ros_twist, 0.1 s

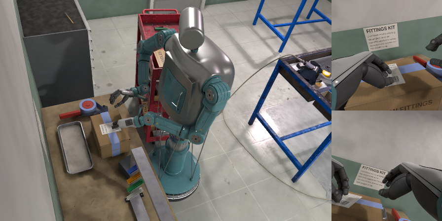R 387 -206 198, 84 31 -44, 52 -27 81, 19, tips 15 30 125, 21 64 126, 4 64 125. L 422 -90 144, 26 -58 -78, -96 -7 -27, 12, tips 15 -34 124, 21 -60 125, 4 -61 125. Base. Camera 854 954 1526, -40 -55 -73, -86 49 11

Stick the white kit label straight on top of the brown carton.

right_twist: {linear: {x: 0.001, y: -0.047, z: 0.065}, angular: {x: 0.00, y: 0.00, z: 0.00}}
right_gripper: {position: 0.043}
right_thumb: {thumb_x: -0.001, thumb_y: -0.030, thumb_z: 0.000}
right_index: {index_x: 0.000, index_y: 0.040, index_z: 0.000}
right_middle: {middle_x: 0.000, middle_y: 0.031, middle_z: -0.008}
left_twist: {linear: {x: 0.020, y: 0.109, z: 0.114}, angular: {x: 0.00, y: 0.00, z: 0.00}}
left_gripper: {position: 0.044}
left_thumb: {thumb_x: 0.006, thumb_y: 0.054, thumb_z: 0.000}
left_index: {index_x: 0.008, index_y: -0.052, index_z: 0.000}
left_middle: {middle_x: 0.000, middle_y: -0.043, middle_z: 0.000}
cmd_vel: {linear: {x: 0.000, y: 0.000}, angular: {z: 0.00}}
